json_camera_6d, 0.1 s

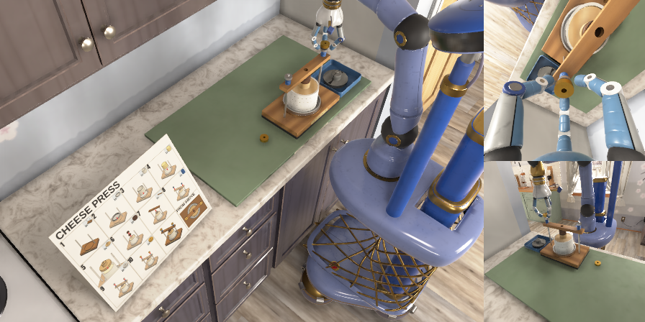R 288 -408 1554, 0 63 78, -81 -46 37, 38, tips 0 -27 146, 23 13 147, -23 14 146. Base. Camera 1231, -1 -62 -78
{"arm": {"position": [0.288, -0.408, 1.554], "rotation": [-0.589, 0.632, -0.504, -0.808, -0.457, 0.371], "gripper": 0.038, "thumb": [0.000, -0.027, 0.146], "index": [0.023, 0.013, 0.147], "middle": [-0.023, 0.014, 0.146]}, "base": [0.000, 0.000, 0.000]}

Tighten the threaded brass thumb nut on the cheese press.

{"arm": {"position": [0.288, -0.408, 1.555], "rotation": [-0.106, 0.776, -0.622, -0.994, -0.078, 0.072], "gripper": 0.038, "thumb": [0.000, -0.027, 0.146], "index": [0.023, 0.013, 0.147], "middle": [-0.023, 0.014, 0.147]}, "base": [0.000, 0.000, 0.000]}
